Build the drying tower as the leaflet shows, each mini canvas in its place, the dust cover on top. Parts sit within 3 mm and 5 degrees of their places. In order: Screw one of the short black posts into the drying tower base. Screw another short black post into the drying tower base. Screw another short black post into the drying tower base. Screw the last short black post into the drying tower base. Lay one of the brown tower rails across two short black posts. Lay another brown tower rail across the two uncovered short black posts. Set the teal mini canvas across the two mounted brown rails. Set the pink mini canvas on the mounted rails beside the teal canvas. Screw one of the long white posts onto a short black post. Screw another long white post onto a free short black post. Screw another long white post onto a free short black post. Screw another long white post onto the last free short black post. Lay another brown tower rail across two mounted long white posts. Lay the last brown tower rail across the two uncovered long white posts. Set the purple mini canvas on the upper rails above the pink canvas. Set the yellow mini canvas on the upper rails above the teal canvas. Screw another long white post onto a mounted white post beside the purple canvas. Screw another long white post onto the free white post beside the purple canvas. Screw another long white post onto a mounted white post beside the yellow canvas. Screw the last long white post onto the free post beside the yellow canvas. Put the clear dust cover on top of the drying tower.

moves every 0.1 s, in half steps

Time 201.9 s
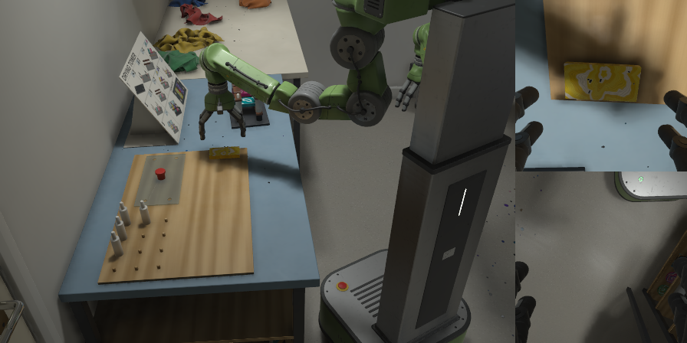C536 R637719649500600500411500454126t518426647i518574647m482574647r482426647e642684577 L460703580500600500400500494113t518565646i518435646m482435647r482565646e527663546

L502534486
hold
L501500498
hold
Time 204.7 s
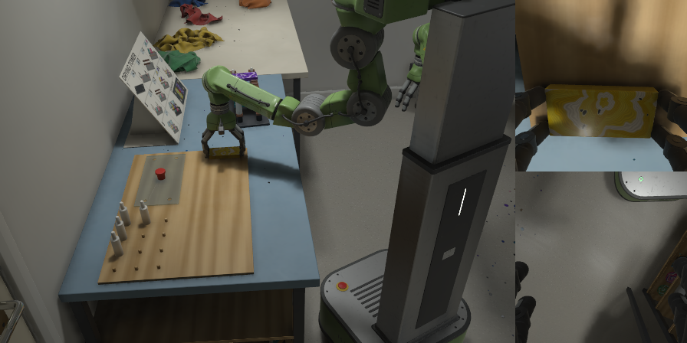C536 R637719649500600500411500454126t518426647i518574647m482574647r482426647e642685577 L460719577500600500400500496097t518557647i518444647m482443647r482556647e529671545

Li500513501
Lt500493500
Lm500510501
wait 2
L503480499
L503456504
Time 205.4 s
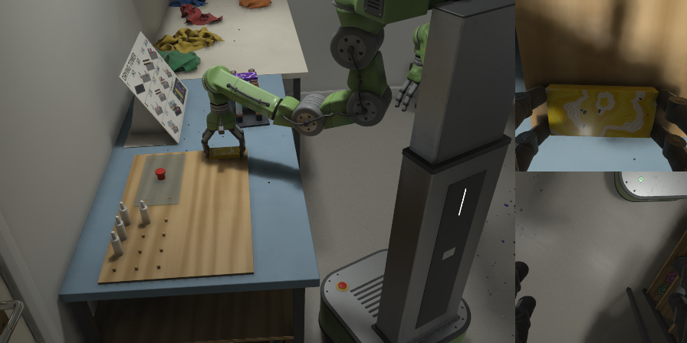C536 R637719649500600500411500454126t518426647i518574647m482574647r482426647e642685577 L460718577500600500400500496095t518556647i518445647m482444648r482556647e528671545

L507426521
L513408542
L521406572500498500500
L527418595
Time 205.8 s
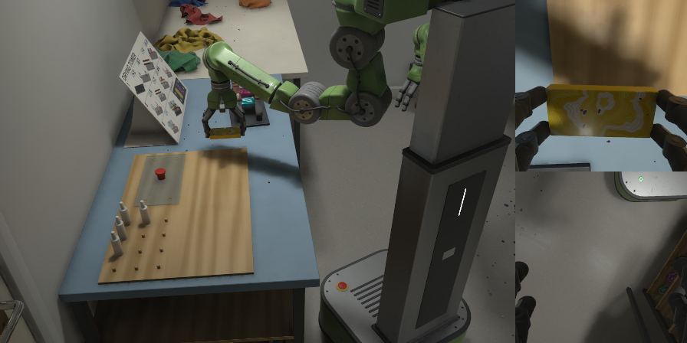C536 R637719649500600500411500454126t518426647i518574647m482574647r482426647e642685577 L462701586500600500400500495095t518556647i518445647m482444648r482556647e526662549

L532434613500496500500
L533446620500496500500
L534458623500494500500e484456566
L536466624
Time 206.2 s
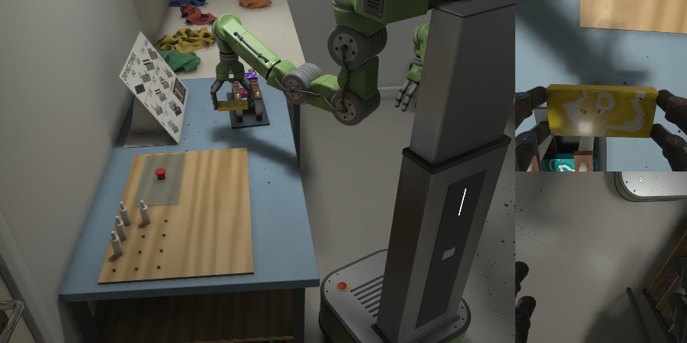C536 R637720649500600500411500454126t518426647i518574647m482574647r482426647e642684577 L468691607500600499400500493095t518556647i518445647m482444648r482556647e523652562

L535470626503496499500
L535472626503494499500
L534478618
L529490605
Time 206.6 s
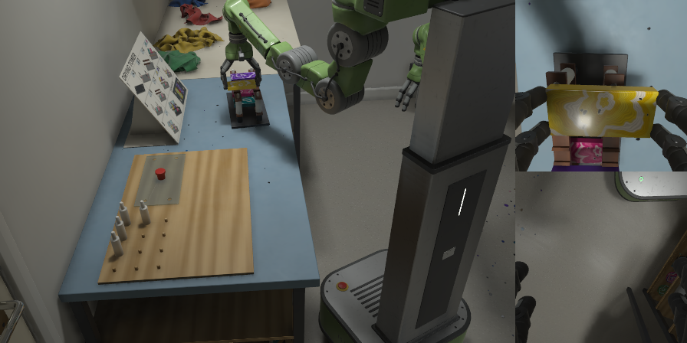C536 R637719649500600500411500454126t518426647i518574647m482574647r482426647e642684577 L475685633500600499401500489095t518556647i518445647m482444648r482556647e520646578

L520510574502498501500
L511522541
L505520513
L502508501
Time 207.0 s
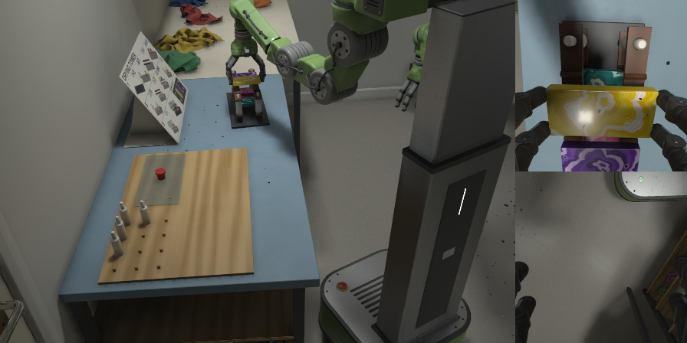C536 R637720649500600500411500454126t518426647i518574647m482574647r482426647e642684577 L479687647500600499401500488095t518556647i518445647m482444648r482556647e520647586

hold
hold
L498510499
L498520499
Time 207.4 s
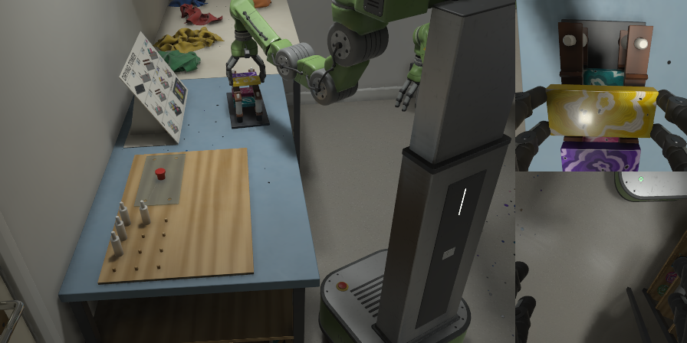C536 R637719649500600500411500454126t518426647i518574647m482574647r482426647e642684577 L479688647500600499401500488095t518556647i518445647m482444648r482556647e520648586

L499522497
L499516497
L499514497
L501512498
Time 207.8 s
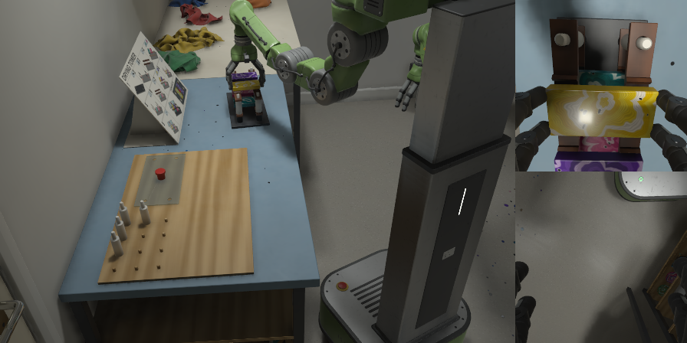C536 R637719649500600500411500454126t518426647i518574647m482574647r482426647e642684577 L478692647500600499401500488095t518556647i518445647m482444648r482556647e520651585

L504506497
hold
L501500498
hold
hold
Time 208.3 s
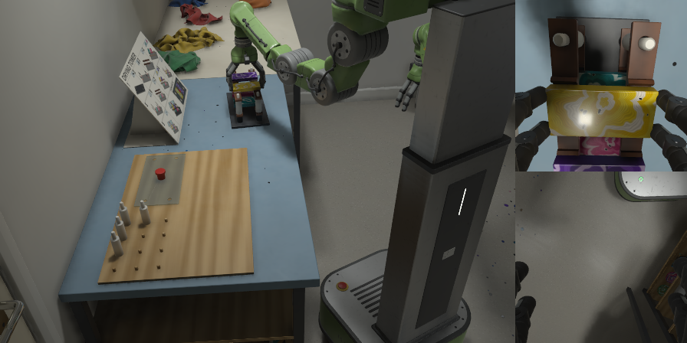C536 R637719649500600500411500454126t518426647i518574647m482574647r482426647e642684577 L479693647500600500401500488095t518556647i518445647m482444648r482556647e520652585

hold
hold
hold
L502500496
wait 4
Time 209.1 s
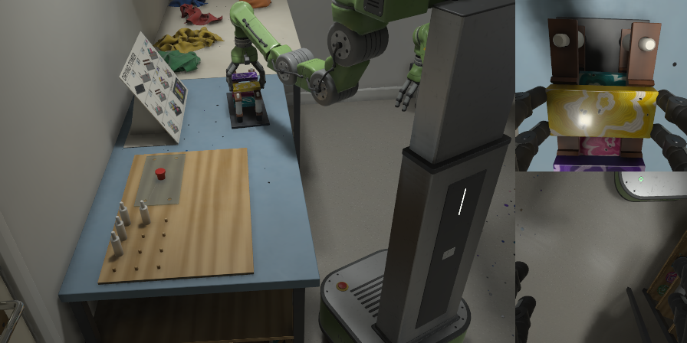C536 R637719649500600500411500454126t518426647i518574647m482574647r482426647e642684577 L479693647500600500401500488095t518556647i518445647m482444648r482556647e520652585

Lt500494501i500510501m500509501r500489501
L501498498t500498500i500504500m500504500r500496500
Lt500501500i500499500m500499500r500501500
L501496498t500501500i500499500m500499500r500501500
L501488498t500502500i500498500m500498500r500502500
L501480498t500502500i500498500m500498500r500502500
L501472498t500505500i500496500m500496500r500504500
